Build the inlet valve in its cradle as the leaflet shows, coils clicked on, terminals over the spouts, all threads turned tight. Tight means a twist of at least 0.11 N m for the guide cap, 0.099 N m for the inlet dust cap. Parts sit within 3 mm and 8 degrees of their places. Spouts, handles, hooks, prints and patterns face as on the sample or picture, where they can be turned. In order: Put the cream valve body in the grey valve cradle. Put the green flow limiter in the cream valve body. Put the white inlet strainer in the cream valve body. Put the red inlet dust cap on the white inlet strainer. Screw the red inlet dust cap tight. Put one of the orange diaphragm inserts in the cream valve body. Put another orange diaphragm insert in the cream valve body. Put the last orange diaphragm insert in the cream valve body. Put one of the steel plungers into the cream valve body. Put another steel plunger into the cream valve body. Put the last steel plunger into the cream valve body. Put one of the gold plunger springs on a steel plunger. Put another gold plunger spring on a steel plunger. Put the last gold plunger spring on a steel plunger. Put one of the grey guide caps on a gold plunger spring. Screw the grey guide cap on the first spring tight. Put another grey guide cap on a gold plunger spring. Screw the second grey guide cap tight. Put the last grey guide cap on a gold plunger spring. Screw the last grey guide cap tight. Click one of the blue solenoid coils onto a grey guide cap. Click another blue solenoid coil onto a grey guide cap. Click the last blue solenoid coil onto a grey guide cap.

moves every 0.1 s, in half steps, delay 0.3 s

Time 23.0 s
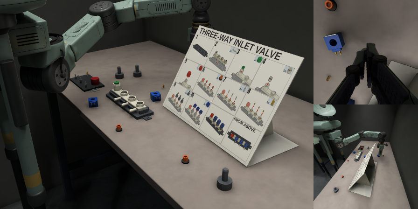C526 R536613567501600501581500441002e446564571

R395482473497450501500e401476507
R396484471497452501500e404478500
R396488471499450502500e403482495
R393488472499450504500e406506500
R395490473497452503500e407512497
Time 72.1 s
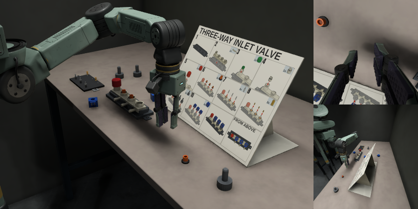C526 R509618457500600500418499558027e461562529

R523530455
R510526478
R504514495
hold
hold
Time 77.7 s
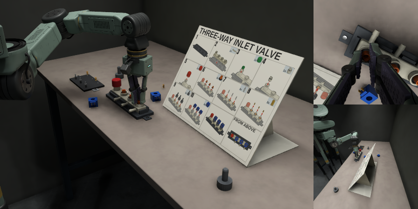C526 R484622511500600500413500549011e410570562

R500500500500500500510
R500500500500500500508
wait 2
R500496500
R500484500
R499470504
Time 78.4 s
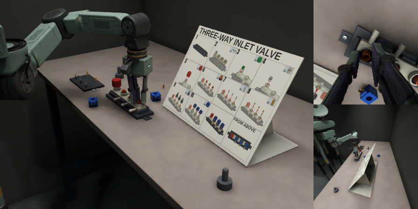C526 R484622511500600500413500549020e410570562

R486460514
R472454530
R450458552500498500500
R436470568500496500500e408498506
R431480574500496500500e391480495
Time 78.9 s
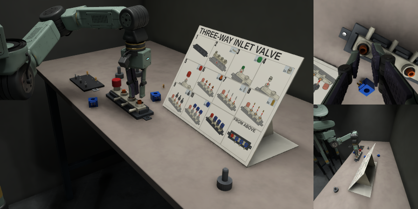C526 R480612516500600500413500549020e406567562

R428488575499496502500e390486490
R428494577499496502500e399506489
R428500577e402504482
R428504577502496501500e402490471
R426506577502496501500e408502471
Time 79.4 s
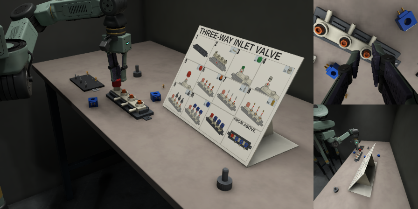C526 R463608534501600500411501546020e378566561

R425510578500496500500e412504466
R425516578499496502500e421494461
R428522575501496503500e434504466
R431528574502496501500
R439538564
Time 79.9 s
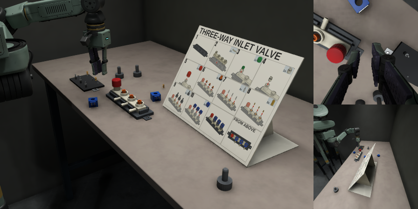C526 R443611554501600499410501543020e354566553

R450546554502498501500
R468542533
R488532515
R498518506
R500506500
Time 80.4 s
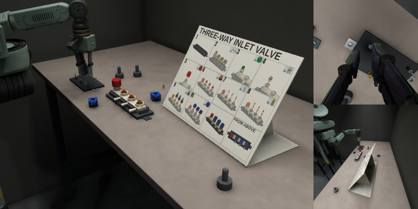C526 R428621570501600500409501541020e342574547

hold
R500498500500498500500
R500500500
hold
R500502500
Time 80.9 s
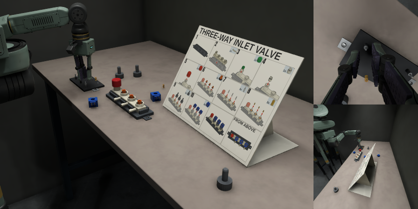C526 R428623571500600500409500540020e341575547

R500514500
R498526499
R498532499
R500530500
R500520500
R501510498
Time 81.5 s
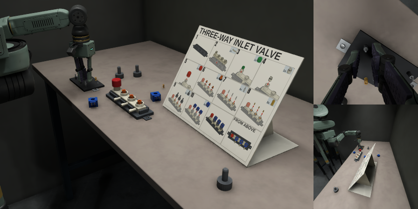C526 R428627570500600500408500540020e341577547

hold
hold
R500500500500500500480
hold
hold
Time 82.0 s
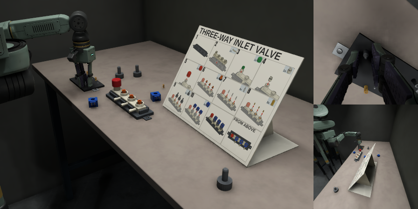C526 R428630570500600500408500540020e341579547

hold
hold
hold
hold
hold
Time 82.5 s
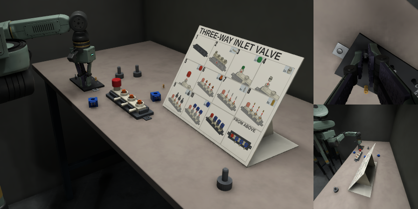C526 R428630570500600500408500540007e341579547

R499496502
R500478500
R503458499
R512442490
R528434478
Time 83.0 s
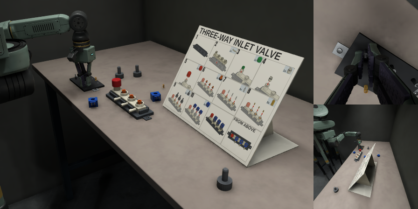C526 R428628570500600500408500540006e341578547

R547438462
R562446451
R571456442
R575466439e567458521
R578474436
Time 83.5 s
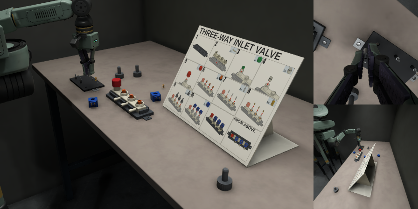C526 R437613563500600500408500540006e349568550

R578482436
R580494436
R577506437
R568526445
R553540456
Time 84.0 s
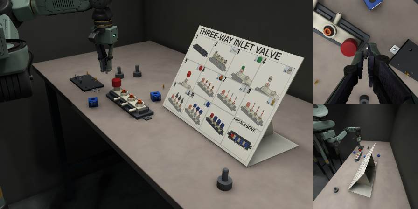C526 R458606546500600500408500540006e369558556

R531540475
R512530490
R503518497
R500506500e498496499
hold
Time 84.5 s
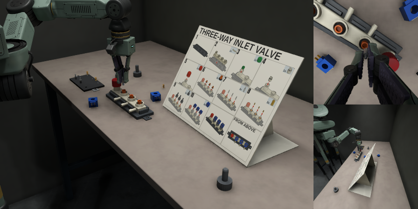C526 R470615536500600500408500540006e382559559

hold
R500506500
R500512500
R500514500
R498514499
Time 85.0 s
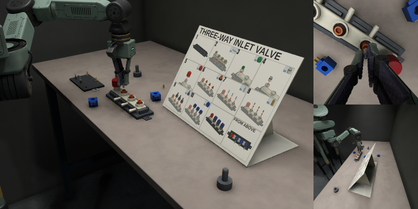C526 R470616536500600500408500540006e382558559

R498512499
R500510500
hold
R500504500500500500510
R500502500500500500509
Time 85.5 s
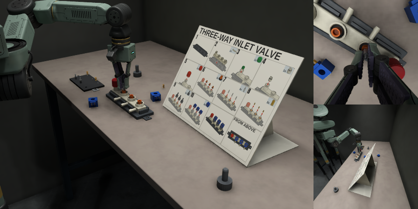C526 R469619536500600500408500540006e382560560

hold
hold
hold
hold
R500470500
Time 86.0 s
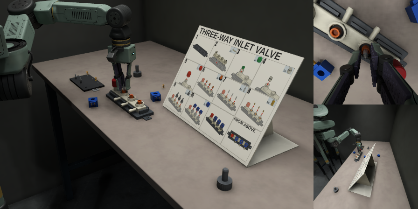C526 R470620536500600500408500540015e382560560

R496444505500500500505
R470446527500496500500
R444464551500490500500
R428484567499488502500
R420496574499486502500
R420504576500486500500e415518476
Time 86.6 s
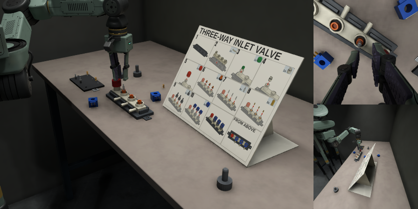C526 R464610542501600500407500537020e375557558

R418508576500486500500e419518471
R418512576499486502500
R418516576501486503500
R420522574502486501500
R421526573502486501500
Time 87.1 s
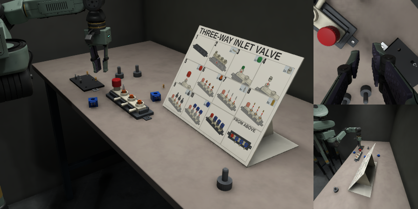C526 R442611562501600499403501525020e353563551

R429534567500488500500
R440540556502488501500
R460540536502492501500
R483530517
R496516505
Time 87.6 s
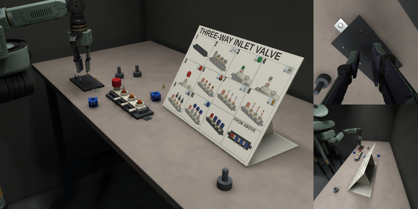C526 R422619580501600500401501513021e340571545

hold
R500500500
hold
R500502500
R501514498
R501526498
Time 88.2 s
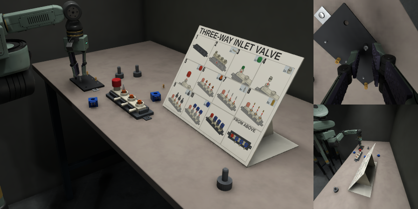C526 R420623582500600500401500512020e338573544

R500532500
R499530502
R500520500
R500510500
hold
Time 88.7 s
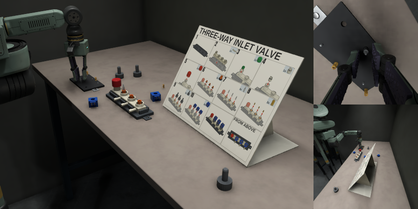C526 R420629582500600500401500512020e338576545

hold
R500500500499500502479
hold
hold
hold
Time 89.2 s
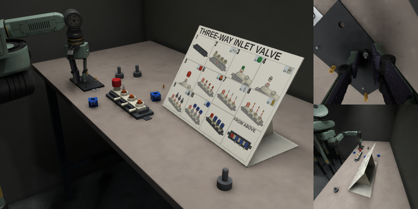C526 R420630582500600500401500512020e338577545

hold
hold
hold
hold
R500496500
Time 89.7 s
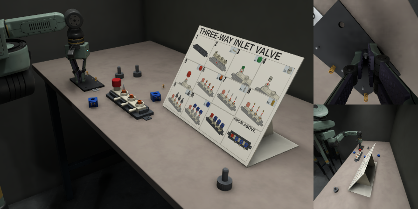C526 R420630582500600500401500512007e338577545

R500478500
R503458497
R517446483500496500500
R534444466500492500500
R552450447500490500500e527454508
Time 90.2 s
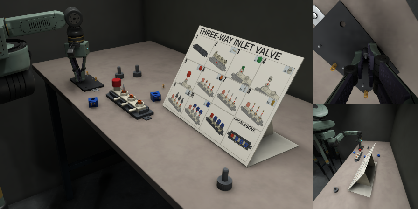C526 R420624581500600500401500512006e338575545

R564456434500488500500e536456514
R568464429498486499500e543462516
R570470428498486499500
R570474428498486499500
R571476426498486499500
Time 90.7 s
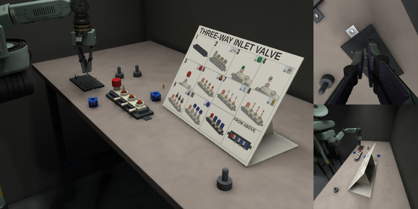C526 R434613568499600500400499502006e347564548

R573480425499484497500
R573484425501484498500e573490528
R573488427500486500500e577496529
R573494427498486499500e586502528
R573502425498484499500e593508527
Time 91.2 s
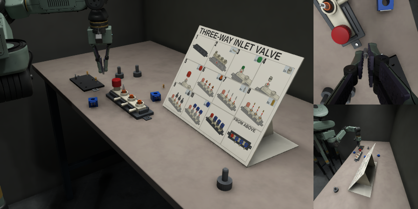C526 R453607548500600501401500488006e364556553

R571512426498484499500e589504519
R562526438501488498500e583518517
R552538447501490498500e573530517
R531540469
R513530488
